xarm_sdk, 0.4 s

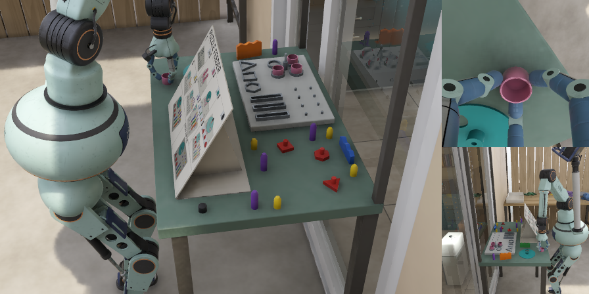R 204 275 26, 0 0 -100, -35 94 0, 34, tips 0 -25 147, 23 13 146, -20 12 147. Base. Camera 219 -1295 978, 7 77 -63, 99 -12 -3
arm.set_servo_cartesian([203.8, 274.7, 25.5, 180.0, -0.1, -159.5])
arm.set_gripper_position(201)
arm.move_thumb(0.0, -24.9, 146.6)
arm.move_index(22.6, 13.0, 146.5)
arm.move_middle(-20.1, 12.0, 147.1)
base.move(0.0, 0.0, 0.0)

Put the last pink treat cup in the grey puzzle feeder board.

arm.set_servo_cartesian([206.7, 274.9, 30.3, 180.0, -0.1, -159.5])
arm.set_gripper_position(92)
arm.move_thumb(0.0, -13.0, 141.3)
arm.move_index(6.7, 3.6, 138.7)
arm.move_middle(-3.8, 2.5, 138.4)
base.move(-0.1, 0.1, 0.0)
